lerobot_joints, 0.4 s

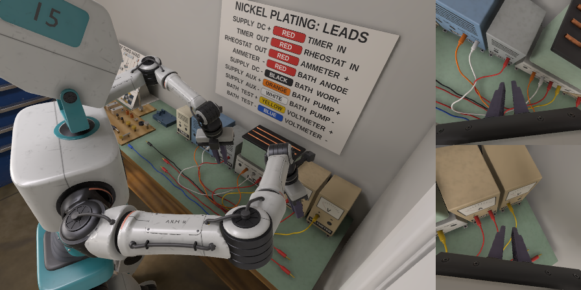R joints 109 41 -113 85 -100 75 -120, 619 -310 110, 36 -23 -91, -28 -95 13, 17. L joints 106 11 -102 91 -93 80 -47, 518 12 109, 32 5 -95, 77 -59 23, 17. Torso joints 339. Base. Camera 99 -598 778, 42 66 -63, 87 -49 7
{"right_j1.pos": 108.6, "right_j2.pos": 40.6, "right_j3.pos": -112.9, "right_j4.pos": 84.9, "right_j5.pos": -99.8, "right_j6.pos": 74.6, "right_j7.pos": -119.8, "right_grip.pos": 13, "left_j1.pos": 106.2, "left_j2.pos": 11.5, "left_j3.pos": -102.4, "left_j4.pos": 90.8, "left_j5.pos": -93.0, "left_j6.pos": 79.8, "left_j7.pos": -46.6, "left_grip.pos": 13, "t1.pos": 339.2, "forward.pos": 0.0, "left.pos": 0.0, "turn_left.pos": 0.0}

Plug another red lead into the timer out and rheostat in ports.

{"right_j1.pos": 111.1, "right_j2.pos": 43.1, "right_j3.pos": -115.3, "right_j4.pos": 88.9, "right_j5.pos": -99.2, "right_j6.pos": 79.0, "right_j7.pos": -103.2, "right_grip.pos": 13, "left_j1.pos": 108.7, "left_j2.pos": 16.5, "left_j3.pos": -103.4, "left_j4.pos": 99.3, "left_j5.pos": -87.7, "left_j6.pos": 88.0, "left_j7.pos": -29.1, "left_grip.pos": 13, "t1.pos": 337.7, "forward.pos": -0.1, "left.pos": 0.0, "turn_left.pos": 0.0}
